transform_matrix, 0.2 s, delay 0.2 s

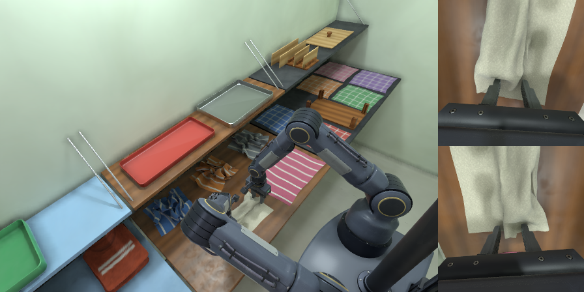R 483 -103 21, -1 0 -100, 100 1 -1, 38. L 487 119 22, 0 0 -100, -100 0 0, 38. Base. Camera 80 439 1013, 55 -47 -69, -71 -69 -10
right matrix: -0.005 1.000 -0.007 0.483 1.000 0.005 -0.002 -0.103 -0.002 -0.007 -1.000 0.021; gripper: 0.038
left matrix: 0.000 -1.000 0.004 0.487 -1.000 0.000 -0.002 0.119 0.002 -0.004 -1.000 0.022; gripper: 0.038
base: 0.000 0.000 0.000

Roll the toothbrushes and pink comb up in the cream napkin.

right matrix: -0.005 1.000 -0.003 0.484 1.000 0.005 -0.002 -0.103 -0.002 -0.003 -1.000 0.016
left matrix: 0.000 -1.000 0.007 0.487 -1.000 0.000 -0.001 0.119 0.001 -0.007 -1.000 0.017
